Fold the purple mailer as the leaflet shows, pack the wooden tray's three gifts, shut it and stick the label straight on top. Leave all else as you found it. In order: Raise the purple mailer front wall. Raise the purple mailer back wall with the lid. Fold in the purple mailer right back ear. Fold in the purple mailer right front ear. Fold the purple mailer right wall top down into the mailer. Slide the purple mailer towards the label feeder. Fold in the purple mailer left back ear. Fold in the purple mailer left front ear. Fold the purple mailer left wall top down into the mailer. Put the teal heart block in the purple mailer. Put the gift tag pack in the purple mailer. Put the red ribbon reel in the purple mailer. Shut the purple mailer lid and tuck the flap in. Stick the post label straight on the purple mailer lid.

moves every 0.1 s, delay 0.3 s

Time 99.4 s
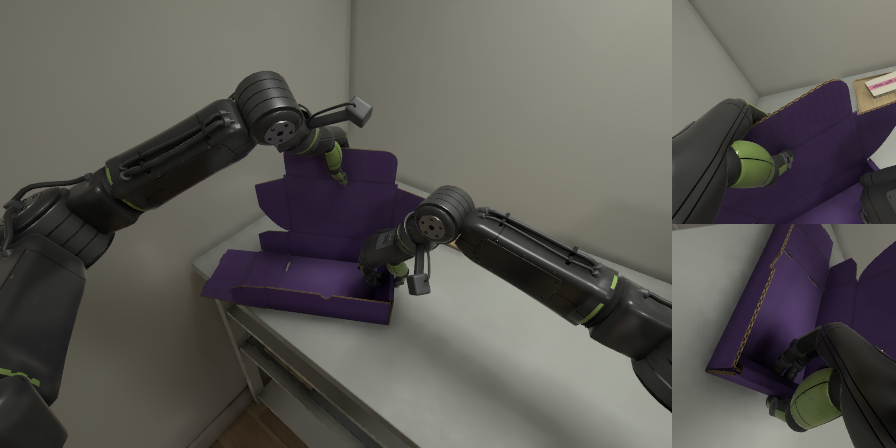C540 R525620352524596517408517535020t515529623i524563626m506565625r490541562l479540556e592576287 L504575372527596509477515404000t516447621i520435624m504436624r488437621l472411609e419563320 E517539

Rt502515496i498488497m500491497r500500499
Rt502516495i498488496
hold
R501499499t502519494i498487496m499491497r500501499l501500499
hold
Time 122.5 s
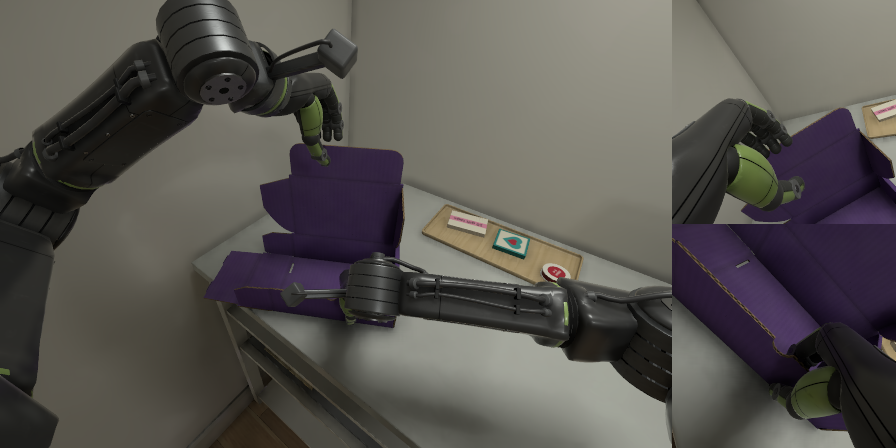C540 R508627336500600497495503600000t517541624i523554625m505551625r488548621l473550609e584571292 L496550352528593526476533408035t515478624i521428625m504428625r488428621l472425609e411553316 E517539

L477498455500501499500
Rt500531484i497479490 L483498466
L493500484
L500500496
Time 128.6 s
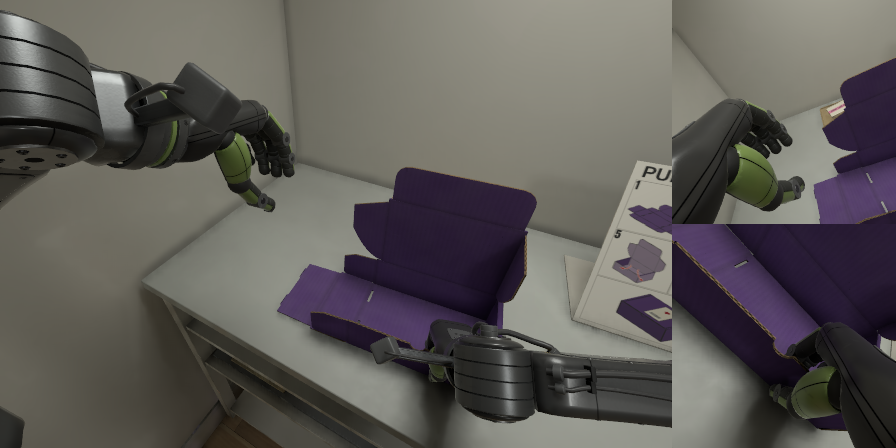C540 R539626312500600496520504598000t516541624i524554625m505551625r488548622l473550609e611572274 L484550329530592526474533409035t515478624i521428625m504428625r488428621l472425609e398552307 E517539

R489499506500496501500 B499500479
R489499506500496501500 B498501478
R488499506500496500500 B498501478
R487499505500496500500 B498501478
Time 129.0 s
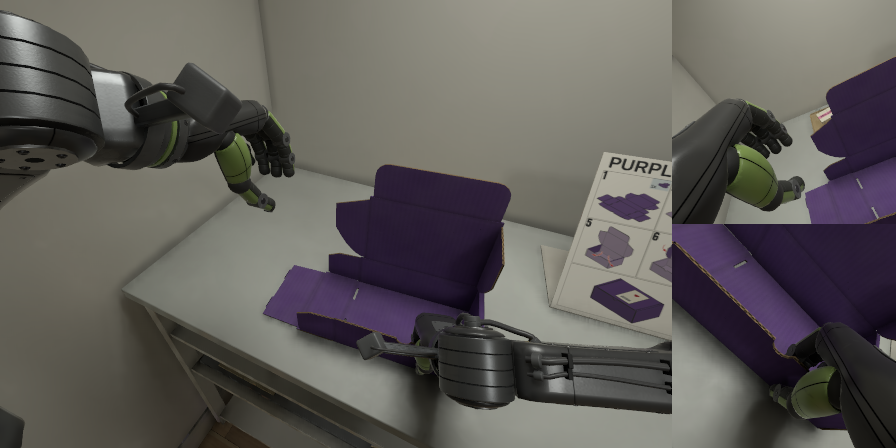C540 R535626315500600497514503599000t516541624i524554625m505551625r488548622l473550609e608572278 L484550329530592526474534409035t515478624i521428625m504428625r488428621l472425609e398552307 E517539

R487499505500496500500 B498501477
R487499505500495501500 B498501477
R487499505501495501500i496482492 B498501476
R487499505501495500500 B497501476
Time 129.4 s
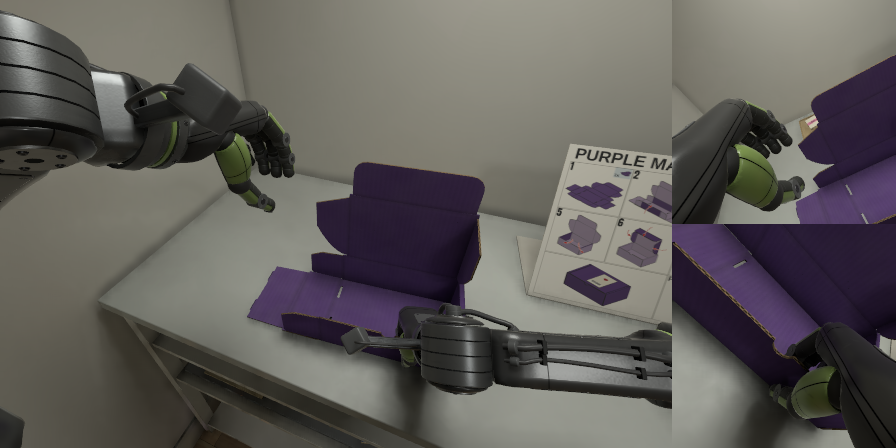C540 R529626317500600496508504600000t516541624i524554625m505551625r488548621l473550609e604572281 L484550329530592526474533409035t515478624i521428625m504428625r488428621l472425609e398552307 E517539

R487499505500495500500t497530485i497481491e489496508 B497501476
R486498504500496500500i499480490 B498501476
R486498504500495500500 B498501475
R486499504500495500500 B498501475
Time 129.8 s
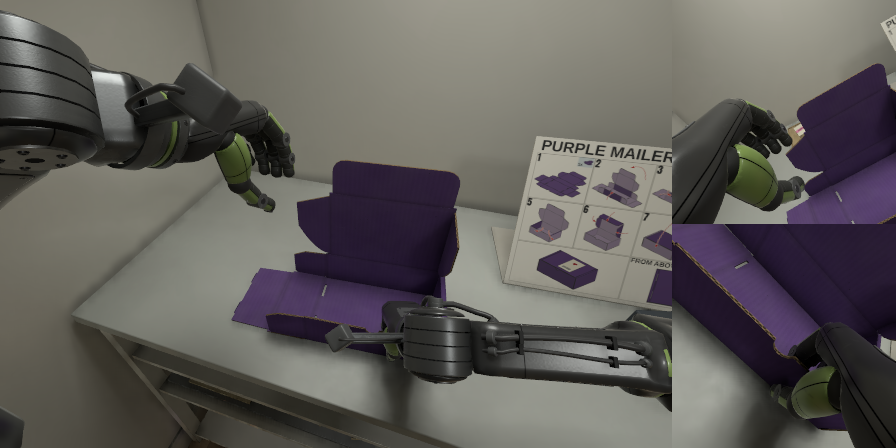C540 R523626320500600497500503600000t515541624i520554625m505551625r488548621l473550609e599572283 L484550329530592525474533409035t515478624i521428625m504428625r488428621l472425609e398552307 E517539

R486499504500495501500 B498501475
R485499503500495501500 B498501475
R485499503500495500500 B498501475
R485499503500495500500 B498501475
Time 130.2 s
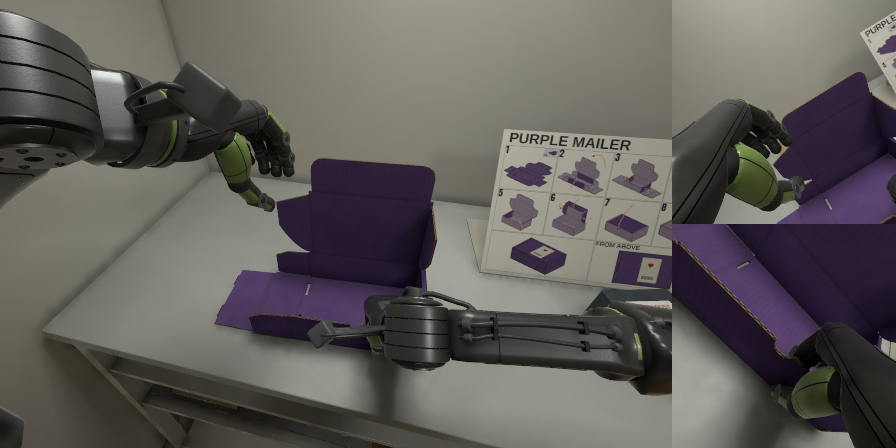C540 R515626322500600496491504600000t515540624i520553625m505551625r488548621l473550609e595571287 L484550329530592525474533409035t515478624i521428625m504428625r488428621l472425609e398552307 E517539

R485499503501495500500 B498501475
R485499502501495500500 B497501475
R485499502500496500500e488497506 B497501475
R485498501500496500500 B498501476
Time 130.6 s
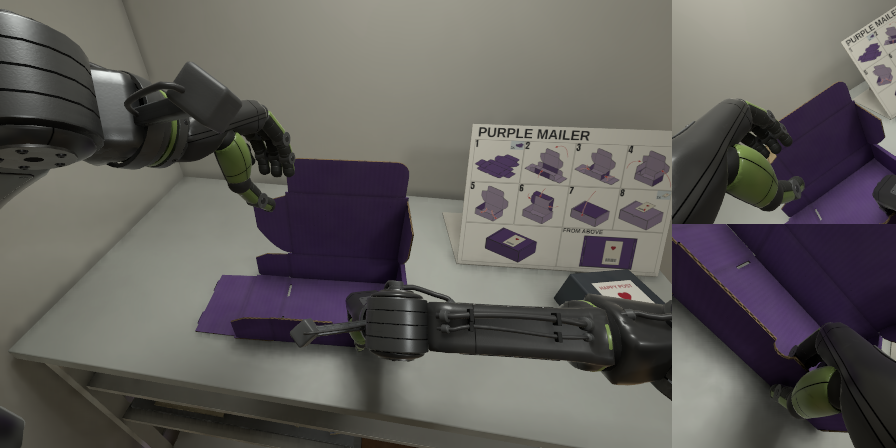C540 R509626324500600496485504599000t515540624i520553625m505551625r488548621l473550609e590572289 L484550329530592526474533409035t515478624i521428625m504428625r488428621l472425609e399552307 E517539

R485498501500495500500 B498501476
R485500501500495500500 B498501476
R486499501500495501500 B498501476
R486499500500495501500 B498500476
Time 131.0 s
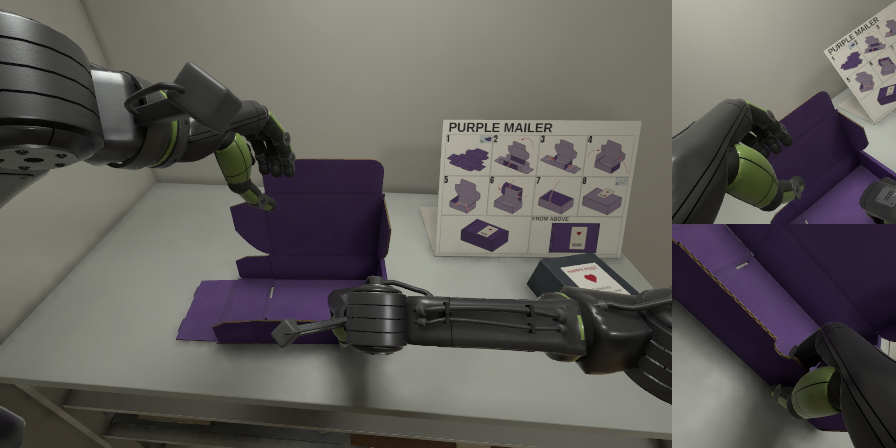C540 R502626325501600497478503597000t515540624i520553625m505551625r488548621l473550609e585571291 L484550329530592526474534409035t515478624i521428625m504428625r488428621l472425609e399552308 E517539

R486499500500496500500 B498500477
R486499500500496500500 B498501477
R487499500500496500500 B498501477
R486499500500495500500 B498501478
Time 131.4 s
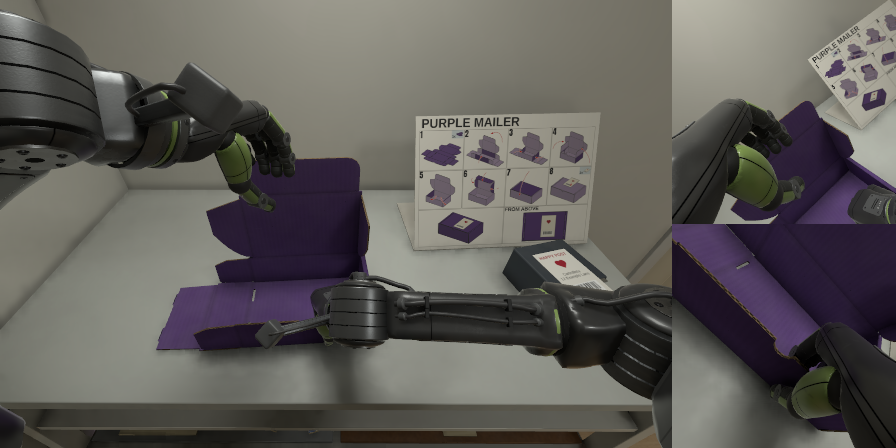C540 R496626325501600496470504595000t515540624i520553625m505551625r488548621l473550609e580572293 L484550329530592525474533409035t515478624i521428625m504428625r488428621l472425609e399552307 E517539

R487498499500496500500 B498501479
R487498498500496500500 B498501479
R488499499501496500500e489497503 B498501479
R488499499501496500500e489496503 B498501480
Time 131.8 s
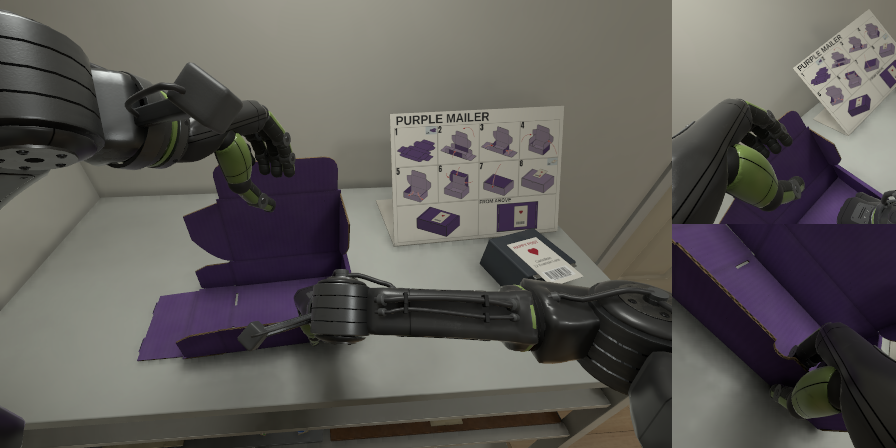C540 R489626326501600496464504593000t515540624i520553625m505551625r488548621l473550609e575572294 L484550329530592526474533409035t515478624i521428625m504428625r488428621l472425609e399552307 E517539

R488499499500496500500 B498501481
R488499498500496501500 B498500481
R489499498500497501500 B499500482
R490499497500497500500 B499501482
